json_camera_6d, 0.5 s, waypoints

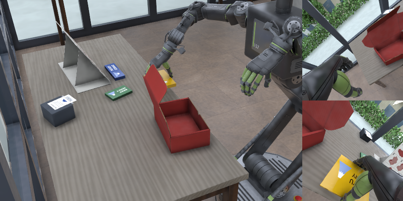R 43 -107 1812, 7 84 54, -92 26 -28, 96, tips 15 -16 122, 21 105 124, 5 103 125, -12 103 122, -27 97 106. L 351 -46 1225, 5 84 54, 93 -23 28, 70, tips 15 -4 125, 21 -89 126, 4 -90 126, -12 -89 121, -27 -92 108. Base. Camera 975, -7 -84 -54
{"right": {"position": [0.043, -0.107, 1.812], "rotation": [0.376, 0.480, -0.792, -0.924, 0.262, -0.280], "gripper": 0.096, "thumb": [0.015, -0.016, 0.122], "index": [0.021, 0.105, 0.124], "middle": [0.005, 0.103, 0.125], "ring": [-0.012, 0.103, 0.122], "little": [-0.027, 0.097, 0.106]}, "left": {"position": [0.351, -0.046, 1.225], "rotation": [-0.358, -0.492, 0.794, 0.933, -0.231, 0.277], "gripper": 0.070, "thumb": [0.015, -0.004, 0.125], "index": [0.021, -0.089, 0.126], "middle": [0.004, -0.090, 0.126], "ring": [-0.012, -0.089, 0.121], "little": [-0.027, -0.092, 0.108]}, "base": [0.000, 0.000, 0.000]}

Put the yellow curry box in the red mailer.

{"right": {"position": [0.111, -0.044, 1.628], "rotation": [0.258, 0.503, -0.825, -0.963, 0.205, -0.176], "gripper": 0.089, "thumb": [0.013, -0.003, 0.124], "index": [0.021, 0.091, 0.128], "middle": [0.004, 0.094, 0.126], "ring": [-0.012, 0.101, 0.123], "little": [-0.028, 0.099, 0.106]}, "left": {"position": [0.351, -0.045, 1.224], "rotation": [-0.358, -0.492, 0.794, 0.933, -0.231, 0.277], "gripper": 0.070, "thumb": [0.015, -0.004, 0.125], "index": [0.021, -0.090, 0.126], "middle": [0.004, -0.090, 0.126], "ring": [-0.012, -0.090, 0.122], "little": [-0.027, -0.092, 0.108]}, "base": [0.000, 0.000, 0.000]}
